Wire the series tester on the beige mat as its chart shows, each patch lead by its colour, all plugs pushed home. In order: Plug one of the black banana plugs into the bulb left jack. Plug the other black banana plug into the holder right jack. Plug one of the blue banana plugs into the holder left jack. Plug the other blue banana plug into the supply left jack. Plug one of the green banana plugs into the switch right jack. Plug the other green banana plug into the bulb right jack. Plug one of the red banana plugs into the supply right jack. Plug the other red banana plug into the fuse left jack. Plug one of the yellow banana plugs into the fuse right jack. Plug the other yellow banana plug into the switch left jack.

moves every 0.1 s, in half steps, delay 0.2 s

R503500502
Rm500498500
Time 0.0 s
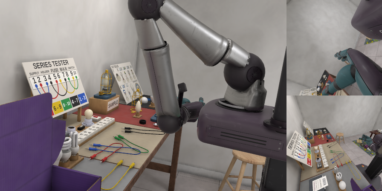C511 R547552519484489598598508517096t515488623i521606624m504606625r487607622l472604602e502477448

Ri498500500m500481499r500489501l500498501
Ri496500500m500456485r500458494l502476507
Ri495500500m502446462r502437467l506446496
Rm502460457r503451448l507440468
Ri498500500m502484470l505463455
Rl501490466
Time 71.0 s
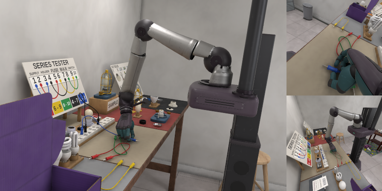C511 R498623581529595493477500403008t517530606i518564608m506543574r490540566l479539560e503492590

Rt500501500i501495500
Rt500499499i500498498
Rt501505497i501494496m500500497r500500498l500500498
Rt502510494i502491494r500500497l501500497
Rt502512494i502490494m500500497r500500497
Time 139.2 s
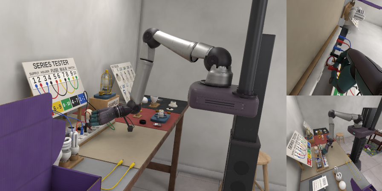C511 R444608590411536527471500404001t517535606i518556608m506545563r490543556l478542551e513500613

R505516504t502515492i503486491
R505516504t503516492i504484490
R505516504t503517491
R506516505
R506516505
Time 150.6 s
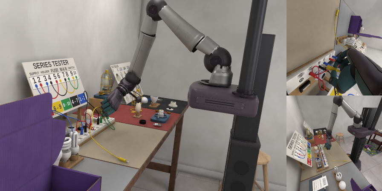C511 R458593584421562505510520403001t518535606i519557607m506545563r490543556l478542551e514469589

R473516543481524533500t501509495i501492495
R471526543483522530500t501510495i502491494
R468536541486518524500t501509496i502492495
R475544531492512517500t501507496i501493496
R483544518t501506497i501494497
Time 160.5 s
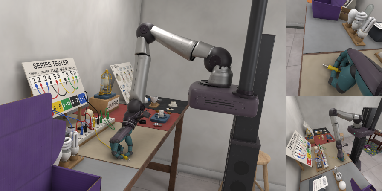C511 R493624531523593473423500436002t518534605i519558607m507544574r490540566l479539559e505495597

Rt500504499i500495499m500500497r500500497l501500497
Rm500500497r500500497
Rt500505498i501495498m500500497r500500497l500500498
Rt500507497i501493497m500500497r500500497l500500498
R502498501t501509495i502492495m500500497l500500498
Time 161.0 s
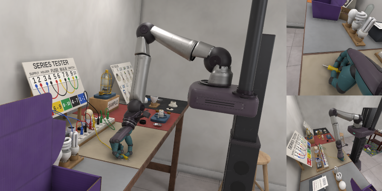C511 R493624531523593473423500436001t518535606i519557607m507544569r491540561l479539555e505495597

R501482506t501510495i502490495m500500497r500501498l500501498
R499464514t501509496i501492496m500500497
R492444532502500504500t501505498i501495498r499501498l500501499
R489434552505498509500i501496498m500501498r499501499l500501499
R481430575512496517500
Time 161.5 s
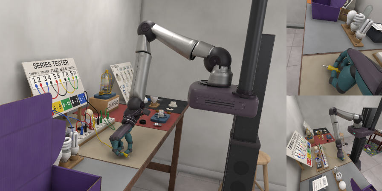C511 R492620532523593473423500436000t518535606i519556607m507544564r491541558l479540552e506493598

R478432592518494522500r500502499l500501499e556418526
R476440601523494526500e555422518
R477448602525492530500e549430509
R476456601528492532500
R474462600528492535500
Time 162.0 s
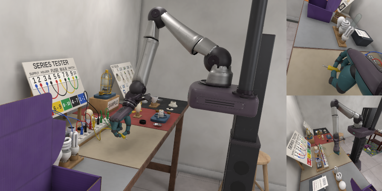C511 R487606551510598485426497433001t518535606i519557608m507545562r490543556l478542551e517476604

R474466600528492535500
R476470601527490534500
R473472601529490534500
R473476601529492534500
R473480598528492535500
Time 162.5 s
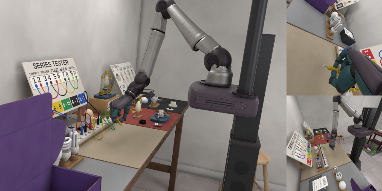C511 R480598574484599505432493427001t518535606i519557608m507545562r490543556l478542551e525465603

R473484598528492535500
R474488597528492535500
R475490592529492534500
R475494585528492535500
R476496581528492535500
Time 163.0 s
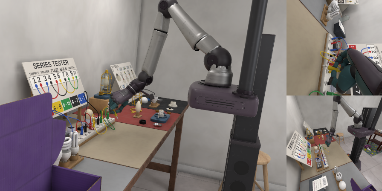C511 R472594596458588523439492421001t518535606i519557608m507545562r490543556l478542551e528464605

R477500577528492535500
R478504572528492535500
R479508565529492534500
R480510561529490534500
R478514559528492535500
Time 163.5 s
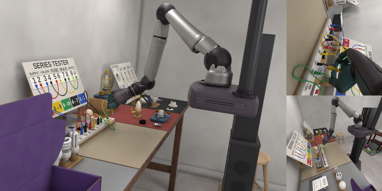C511 R466593614435567537446494416001t518535606i519557608m507545562r490543556l478542551e526470611

R478518559527492534500
R476530555523494529500
R476538553520494523500t501504499i501494497
R480546538512496514500
R487544523
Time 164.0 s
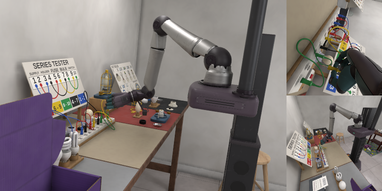C511 R460597627420541543452499412001t518535606i519557608m507545562r490543556l478542551e524484619

R494530508
hold
R501502498
hold
hold
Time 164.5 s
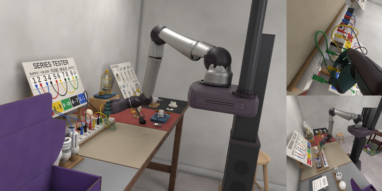C511 R457604632417536543453500412002t518534606i519556608m507545562r490543556l478542551e523496623

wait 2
R501502498
R500506500
R500508500
R500508500
R503508500e505514509
R503510500e505514509
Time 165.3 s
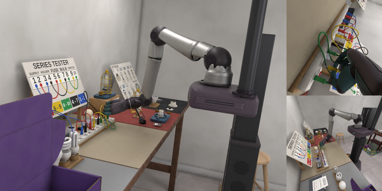C511 R457605632418536544453500412002t518534606i519556608m507545562r490543556l478542551e522496623

Rt500507497i501494497e502508504
hold
hold
hold
R502506501t501507497i501493497
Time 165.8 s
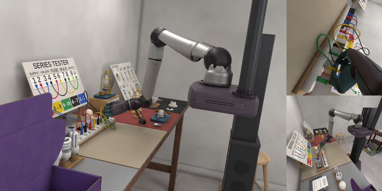C511 R457607632418536544453500412001t518534606i519556608m507545562r490543556l478542551e523498624

R503512502t501508496i501492496
R503516502
R503516502t501509496
R503518502t501511495i502490494
R503514502t502512494i503488493
R506516502t502514493i503487492
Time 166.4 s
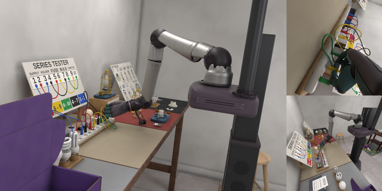C511 R457609632417536543453500412001t517535606i519556608m507545562r490543556l478542551e522500624

R506518502t502515492i503485491
R506518502t503517491i504484490
R506518502
R507518503
hold
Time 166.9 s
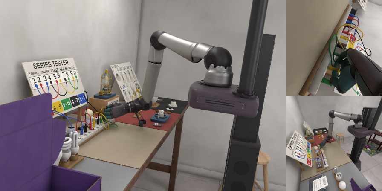C511 R457610632417535543453499412000t516536605i518557608m507545562r490543556l478542551e522502624

R504512501
R502510497
R501506498
R501502498
R501498498
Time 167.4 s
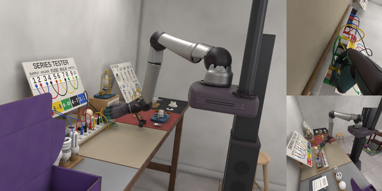C511 R457611632417536544453499412000t516536606i518557608m507545562r490543556l478542551e522503624

R500494500
hold
hold
Rt502513493i503487492
Rt501508496i502491495r500501499
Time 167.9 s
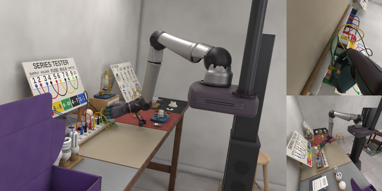C511 R457611632418536543453500412000t518536606i518557608m507545562r490543556l478542551e522502624

Rt501509496i502490495
R501498498t501510495i502489494
Rt500507496i501493496m500499503r500499502l500499501
R504500495t500500499i500501499m500498507r500497506l501498505
R516494490t499495501i499506499m500500508r500499506l500499506
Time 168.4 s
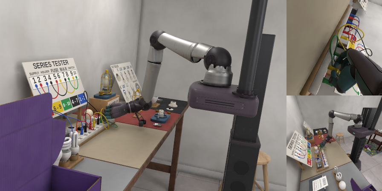C511 R457610632417536544453500412000t518535606i518556608m507545562r490544555l478542551e522502624

R532486482t499496500i499507499m499500509r500498508l501498507
R552476473t499493500i499509500r500499505
R566468468m500500502
R581460462497494495500t500491500i499508500m500500501r500500501l500500501
R594454460496490489500
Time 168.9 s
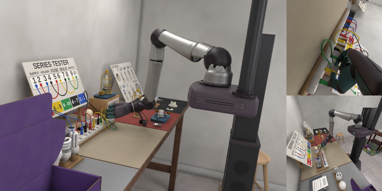C511 R463608629418536544453500412011t517528606i517566607m506544574r490540565l479539559e523499624

R601448460494484482500t500496500e529422492
R604446460492482478500
R602444461490480477500
R600446462489482478500
R590450467491484483500
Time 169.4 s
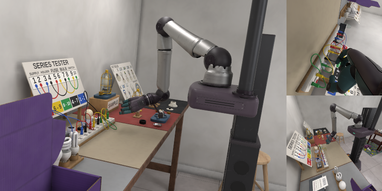C511 R484598620418546534462501408022t517521606i517572607m506544575r490540566l479539560e528485623

R580456474493488487500
R565464480496492492500
R548474485
R529484490500498497500
R514492496
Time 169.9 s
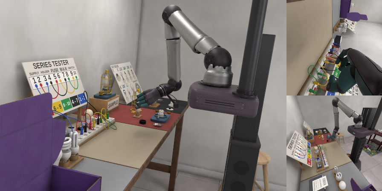C511 R502588613421557524471500404022t517521606i517572607m506544575r490540566l479539560e534471619

hold
hold
hold
hold
hold
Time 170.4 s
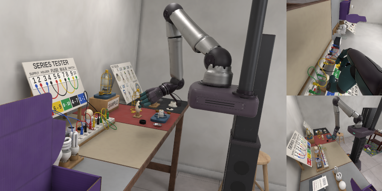C511 R504587613422557524471500404022t517521606i517572607m506544575r490540566l479539560e536469618

hold
hold
hold
hold
hold
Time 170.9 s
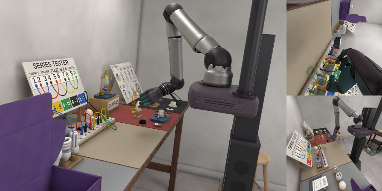C511 R504587613422557524471500404022t517521606i517572607m506544575r490540566l479539560e536469618

done
